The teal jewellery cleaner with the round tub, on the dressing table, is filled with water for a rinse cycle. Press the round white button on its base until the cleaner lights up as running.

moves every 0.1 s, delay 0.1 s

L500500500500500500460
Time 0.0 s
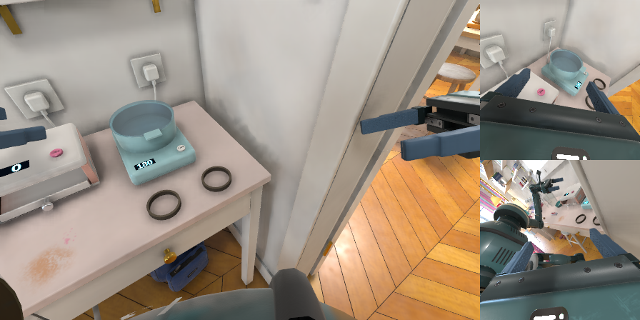C545 R544549308404528499512543590110e613583255 L408560333545539581588498452110e389595238

L507500503499499500460
L517500507497497501460
L530501511495496502460
L540503514493495503460
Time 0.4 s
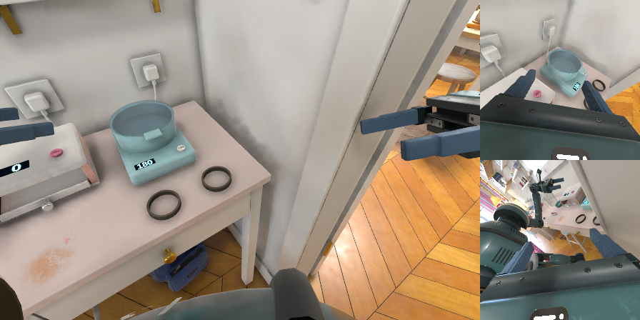C545 R544549308404528499512543590110e613583255 L412560335542542581589498455087e388593239

L546506515492494503460
L548509514492493503460
L545511511493494503460
L540512508493495503460
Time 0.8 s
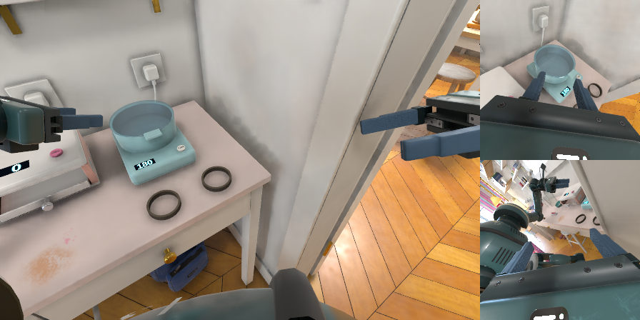C545 R544549308404528499512543590110e613583255 L432563341532553579593497464051e379583249

L536512506494495502460e481446535
L528511503496496502463e485446528
L519509501497498501500e493460520
L514507501497498500500e498472518
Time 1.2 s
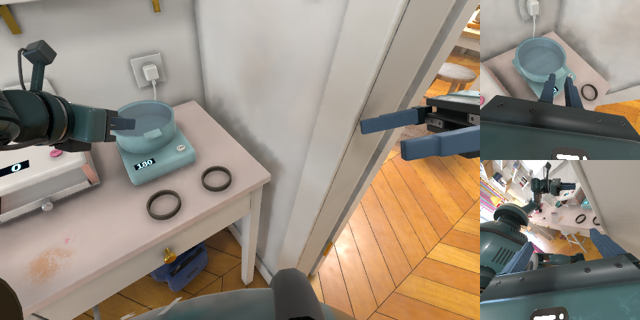C545 R544549308404528499512543590110e613583255 L446568343525559577595499470015e371562263

L512507502497498500500e504492519
L512507502497498501500e512517522
L513508501497498501500
L519511501497497502500
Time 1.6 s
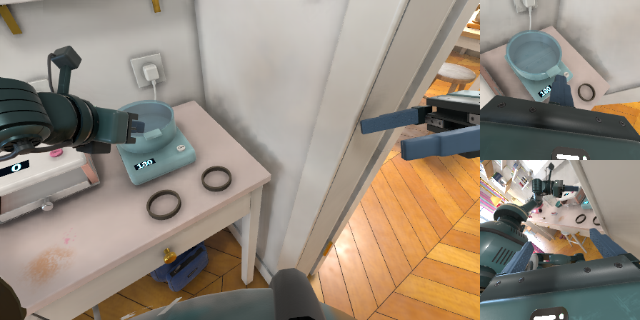C545 R544548308404528499512543590110e613583255 L451571344522563575596498474000e373559272

L530519501495496503500
L536524500493495503500
L531521499494495502500
L520514498496497501500
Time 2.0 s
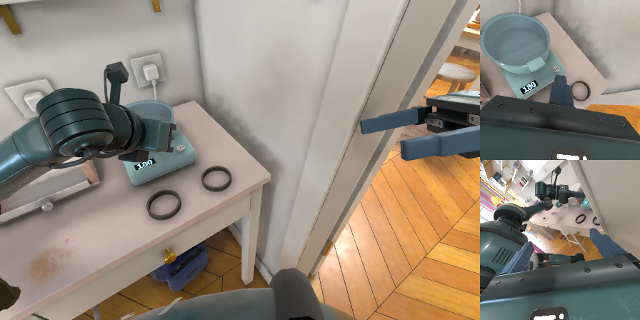C545 R544549308404528499512543590110e613583255 L462578344516568571598499479000e389575287

L509507499
hold
hold
L498506510
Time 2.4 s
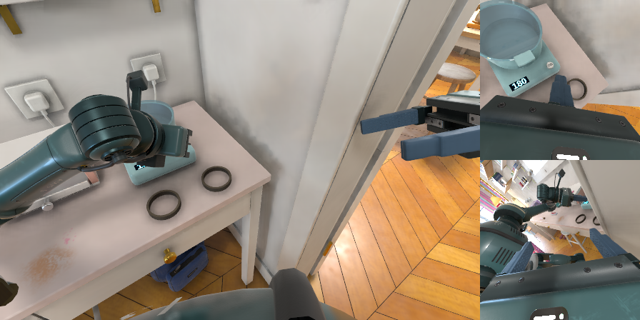C545 R544549308404528499512543590110e613583255 L467582344513571569598500482000e396579291

L496512521
L495518528
L495521529
L495519525
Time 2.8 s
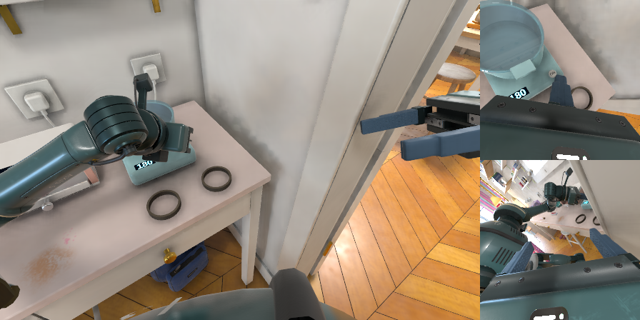C545 R544549308404528499512543590110e613583255 L466588353513571569598500482000e395580290

L496516518
L499513509
L500511502
L500509500
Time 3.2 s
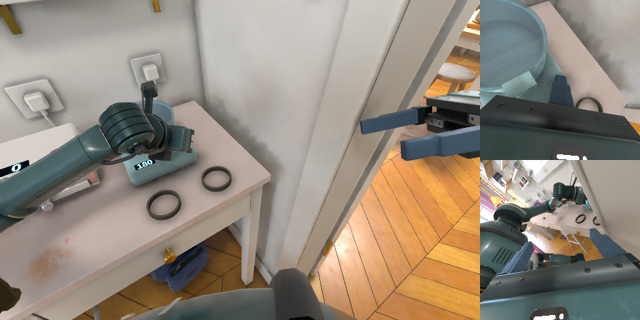C545 R544549308404528499512543590110e613583255 L464594360513571569598500482000e395581289

L500508499
L500508500499499501500
hold
hold
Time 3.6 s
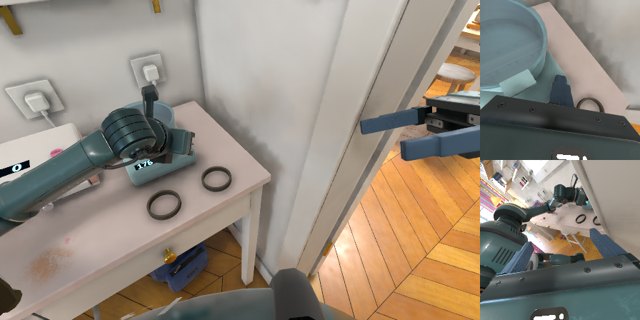C545 R544549308404528499512543590110e613583255 L464595360513570570598500482000e395582288

L503500495498500500540
L505491489498500500540
L507479484499500500540
L507470481500500500540
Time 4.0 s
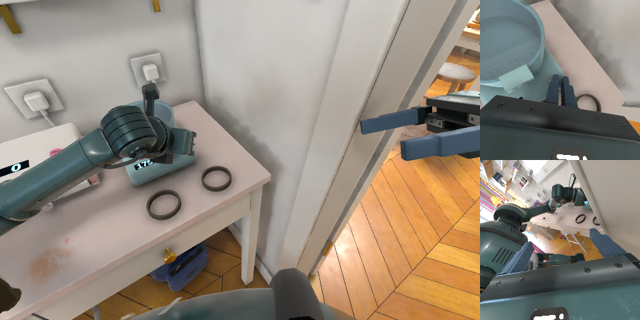C545 R544549308404528499512543590110e613583254 L465594357512571569598500483007e395582289

L507468479500500500540
L505469479500500500540
L504469478500500500540e502482516
L503470478500500500540e497472517
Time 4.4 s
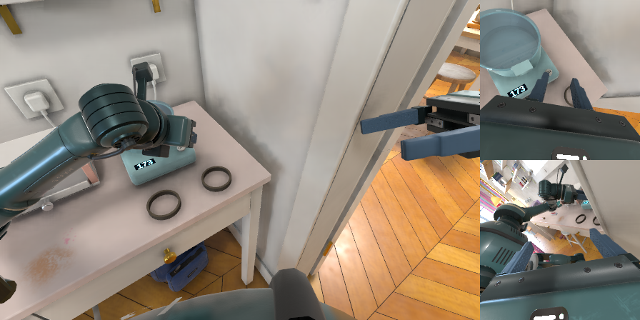C545 R544549308404528499512543590110e613583255 L468579348513571569598500483047e398579294

L501473480500500501540e496472515
L500478483499500500540e498476512
L500483488499500500540e499482509
L500488491e499487506
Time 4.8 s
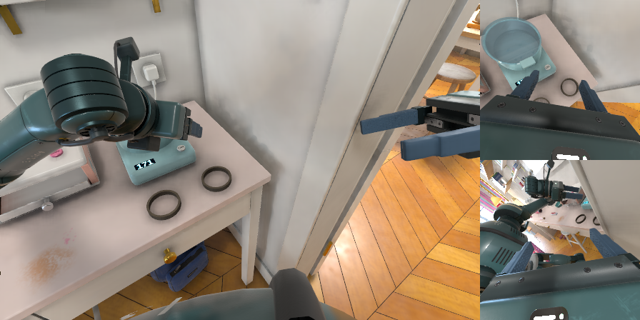C545 R544549308404528499512543590110e613583255 L469568339512571570598500483083e397568300

L500494495
hold
hold
hold
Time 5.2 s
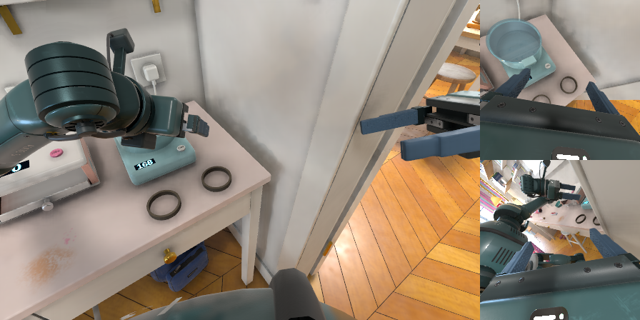C545 R544549308404528499512543590110e613583255 L469566337512571569598500483110e397565302

hold
hold
hold
hold
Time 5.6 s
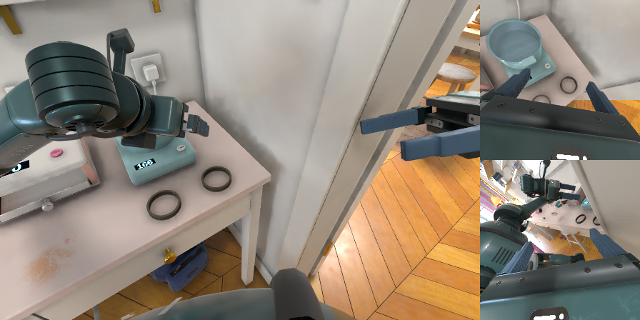C545 R544549308404528499512543590110e613583255 L469566338512571569598500483110e397565302

hold
hold
hold
hold
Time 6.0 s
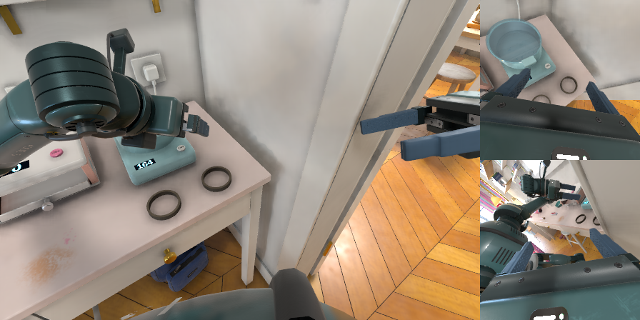C545 R544549308404528499512543590110e613583255 L469566338512571569598500483110e397565302

hold
hold
hold
hold
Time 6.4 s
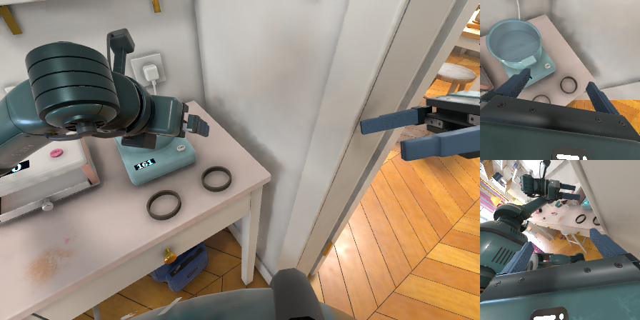C545 R544549308404528499512543590110e613583255 L469566338512571569598500483110e397565302

done
